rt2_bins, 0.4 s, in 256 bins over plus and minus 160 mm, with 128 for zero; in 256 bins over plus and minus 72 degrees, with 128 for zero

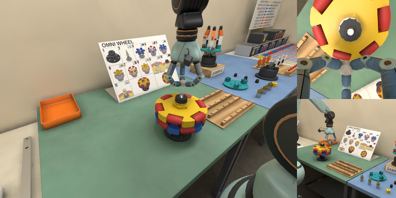R 279 -155 159, 0 -4 -100, 99 12 -1, 18, tips 0 -18 131, 14 8 131, -14 8 132. Base. Camera 41 247 376, 61 -60 -51, -71 -71 -2

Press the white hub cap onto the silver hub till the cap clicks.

0 106 166 133 127 128 128 250 128 128 128 128 128 129 128 128 128 128 128 128
